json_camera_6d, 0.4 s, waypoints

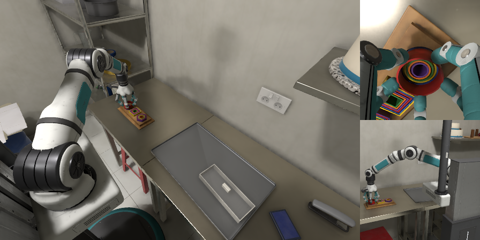R -351 -114 1174, -3 72 69, 90 -28 33, 57, tips 0 -36 146, 34 -11 146, 21 30 146, -21 30 146, -34 -11 146. Base. Camera 1595, 3 -72 -69
{"arm": {"position": [-0.351, -0.114, 1.174], "rotation": [-0.429, -0.631, 0.646, 0.903, -0.278, 0.328], "gripper": 0.057, "thumb": [0.000, -0.036, 0.146], "index": [0.034, -0.011, 0.146], "middle": [0.021, 0.030, 0.146], "ring": [-0.021, 0.030, 0.146], "little": [-0.034, -0.011, 0.146]}, "base": [0.000, 0.000, 0.000]}

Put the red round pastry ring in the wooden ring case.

{"arm": {"position": [-0.352, -0.107, 1.181], "rotation": [-0.429, -0.632, 0.645, 0.903, -0.278, 0.328], "gripper": 0.042, "thumb": [0.000, -0.032, 0.145], "index": [0.028, -0.009, 0.145], "middle": [0.017, 0.025, 0.144], "ring": [-0.017, 0.026, 0.144], "little": [-0.029, -0.010, 0.144]}, "base": [0.000, 0.000, 0.000]}
